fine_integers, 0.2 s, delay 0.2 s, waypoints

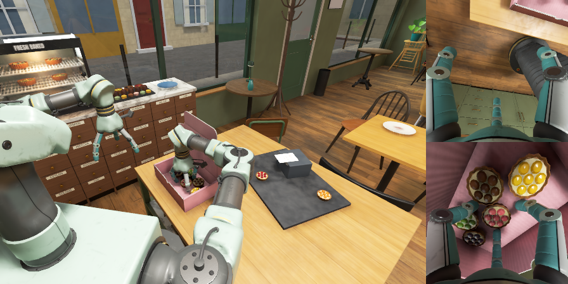R 569 -22 19, 3 -2 -100, -82 57 -3, 73, tips 0 -45 146, 39 22 146, -39 22 147. L 514 230 209, 0 0 -100, 0 -100 0, 142, tips 0 82 147, 71 -41 147, -71 -41 147. Base. Camera -113 -266 687, 83 15 -54, 17 -98 0
56926,-2161,1922,-14423,27724,-447,7340,0,-4460,14641,3856,2226,14607,-3897,2245,14666,51423,23036,20913,31403,6,-25,14210,0,8202,14656,7109,-4106,14653,-7109,-4104,14653,0,0,0

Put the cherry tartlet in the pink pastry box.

56584,-2303,8625,-14419,27726,-451,7405,0,-4410,14636,3829,2209,14608,-3849,2209,14669,51430,23010,20916,31412,6,-10,14210,0,8201,14656,7109,-4106,14653,-7109,-4104,14653,-8,-43,4
